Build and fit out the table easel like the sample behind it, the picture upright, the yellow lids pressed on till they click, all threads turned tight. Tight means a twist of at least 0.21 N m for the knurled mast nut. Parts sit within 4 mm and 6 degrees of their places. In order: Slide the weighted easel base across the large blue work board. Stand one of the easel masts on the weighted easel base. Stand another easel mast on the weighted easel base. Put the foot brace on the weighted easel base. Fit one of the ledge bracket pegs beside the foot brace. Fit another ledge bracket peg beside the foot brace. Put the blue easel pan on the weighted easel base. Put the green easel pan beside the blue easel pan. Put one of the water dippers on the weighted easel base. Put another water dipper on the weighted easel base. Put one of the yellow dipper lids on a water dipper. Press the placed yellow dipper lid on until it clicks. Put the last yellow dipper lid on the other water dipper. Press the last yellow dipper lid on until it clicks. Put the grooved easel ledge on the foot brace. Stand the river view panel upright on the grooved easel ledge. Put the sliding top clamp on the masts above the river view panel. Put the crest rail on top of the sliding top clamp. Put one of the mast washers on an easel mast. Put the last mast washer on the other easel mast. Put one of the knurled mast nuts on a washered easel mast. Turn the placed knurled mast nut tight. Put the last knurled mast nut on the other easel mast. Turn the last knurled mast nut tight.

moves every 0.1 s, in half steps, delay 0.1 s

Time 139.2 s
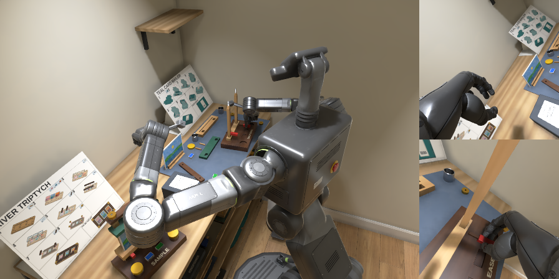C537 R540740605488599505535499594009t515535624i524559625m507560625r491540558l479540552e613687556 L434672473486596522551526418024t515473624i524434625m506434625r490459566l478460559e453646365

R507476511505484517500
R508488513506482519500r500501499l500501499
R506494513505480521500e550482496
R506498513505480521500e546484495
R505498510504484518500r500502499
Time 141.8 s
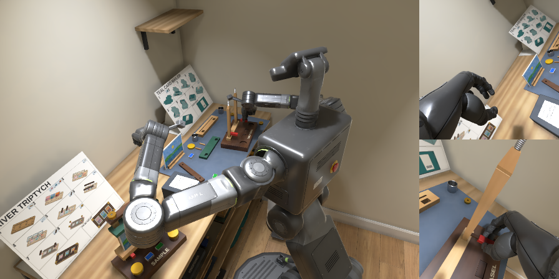C537 R537735610485599506534500594009t515535624i524559625m507559625r490543556l478542551e612685558 L434672473486596522551526418024t515473624i524434625m506434625r490459566l478460559e453646365

Rt504520492
hold
hold
hold
R500498500
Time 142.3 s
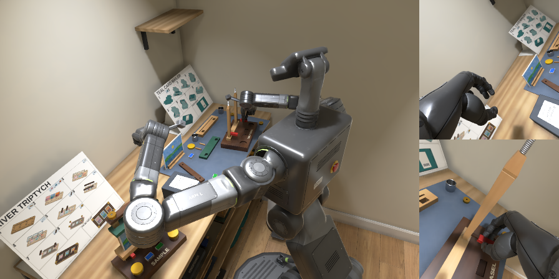C537 R537734609487599506536499593009t516535624i524559625m507559625r490543556l478542551e609685558 L434672473486596522551526418024t515473624i524434625m506434625r490459566l478460559e453646365

R495498502
R488498504
R483496505
R483496505
R485498505
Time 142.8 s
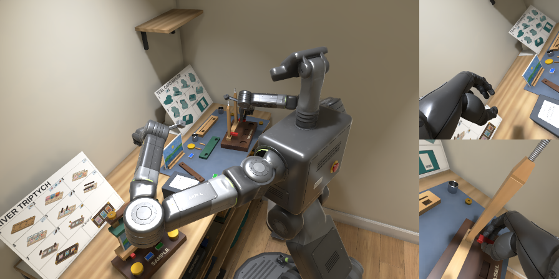C537 R534734610487599506536499593009t516535624i524559625m507559625r490543556l478542551e607685558 L434672473486596522551526418024t515473624i524434625m506434625r490459566l478460559e453646365

R490498505
R493498502
R496496501
hold
hold
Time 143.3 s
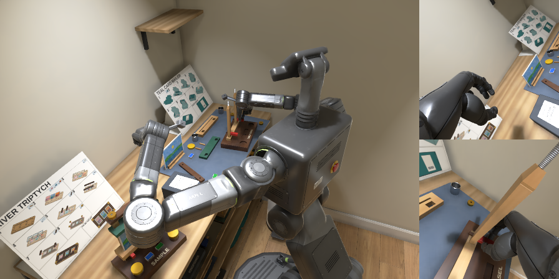C537 R532734611488599506536499593009t516535624i524559625m507559625r490543556l478542551e604685558 L434672473486596522551526418024t515473624i524434625m506434625r490459566l478460559e453646365

hold
Rt501510497i499495498m499495498
Rt501500500i500500501m500499500
Rt500499500i500501500m500501500
Rt500499500i500502500m500502500
Rt501499499i500502499m500502499
Rt501498500i500503500m500503500
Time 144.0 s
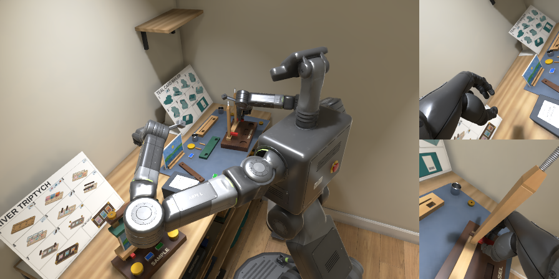C537 R532734611487599506536499593013t515533625i524561626m506561625r490543556l478542551e604685558 L434672473486596522551526418024t515473624i524434625m506434625r490459566l478460559e453646365

Rt500494500i500505500m500505500r500499504l500499503
hold
Rr500498507l501498506
Rl500499503
Rr500501503l500500503
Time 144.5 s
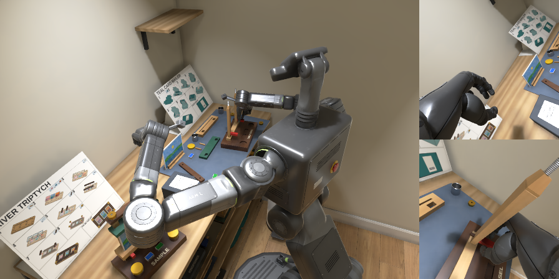C537 R531734611487599506536499593024t515527624i524566626m506566625r490541560l478540555e604685558 L434672473486596522551526418024t515473624i524434625m506434625r490459566l478460559e453646365

Rr500500502l500500502
Rr500500502
Rr500499502
Rl501500501
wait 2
R515476493500498500500t500497500i500503500m500503500l500499501
R533456484500494500500e544476509
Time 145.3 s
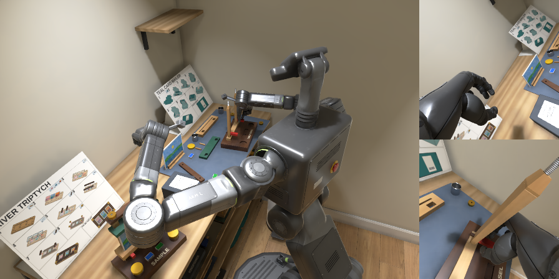C537 R532734611487599506536499593024t515527624i524566626m506566625r490541566l479540559e604685558 L434672473486596522551526418024t515473624i524434625m506434625r490459566l478460559e453646365

R563448467501486503500i500503500m500503500
R586458449501476504500
R600472433501468504500
R591482422501460504500
R548494406503452503500
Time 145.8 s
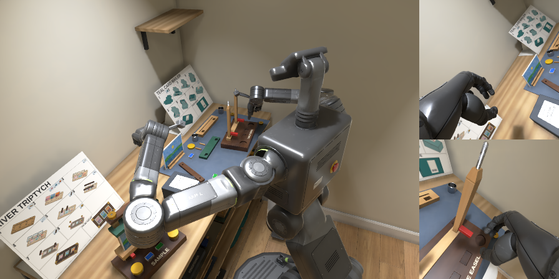C537 R547725602484599505522499598031t515524624i524570626m506570625r490540566l479539560e627678557 L434672473486596522551526418024t515473624i524434625m506434625r490459566l478460559e453646365

R496502397504448501500
R447508399503450499500e501506498
R417510411503454497500e458526511
R398512417504458495500e433542517
R395512425506464496500e416546515
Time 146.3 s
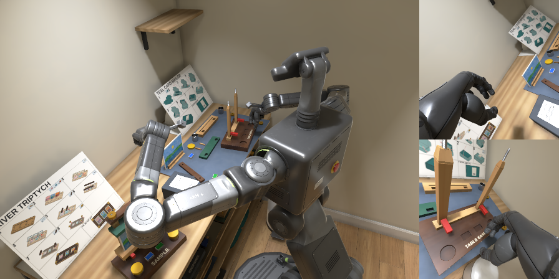C537 R544725578483598501480495598031t515524624i524570626m506570625r490540566l479539560e637676554 L435672473486596522551526418024t515473624i524434625m506434625r490459566l478460559e453646365

R393512431505466498500e407544512
R392512434503466497500e402540508
R388512438504466495500e397536502
R387512441504466495500e395528497
R384512449504464495500e396520493
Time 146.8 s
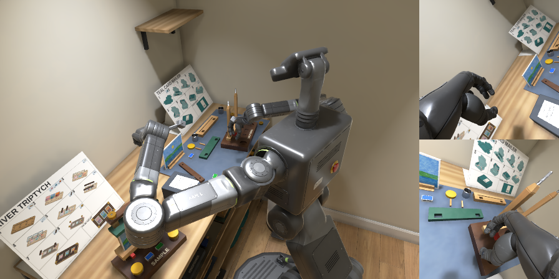C537 R517729561487599500451493587031t515524624i524570626m506570625r490540566l479539560e613686557 L434672473486596522551526418024t515473624i524434625m506434625r490459566l478460559e453646365

R382514455504464495500e395512491
R381516465504462495500
R379516477505462493500
R379516496503462492500
R381518507501462492500
